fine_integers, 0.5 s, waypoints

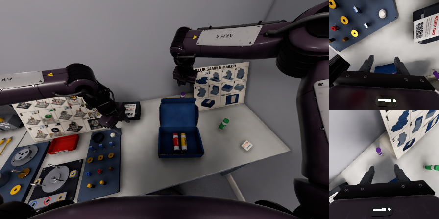R 650 -116 242, 37 -18 -91, -42 -91 1, 57. L 425 203 162, 0 -17 -99, 95 -32 5, 60. Base. Head 0 49. Camera 135 2 625, 66 0 -76, 0 -100 0
64970,-11623,24233,29081,-6361,6192,5742,42516,20311,16191,24401,17429,-1511,6039,0,0,0,8,8516

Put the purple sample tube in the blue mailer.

73370,-12521,10848,28449,-7404,7017,5743,42436,20312,16222,24406,17429,-1504,6039,10,10,5,-7,8503
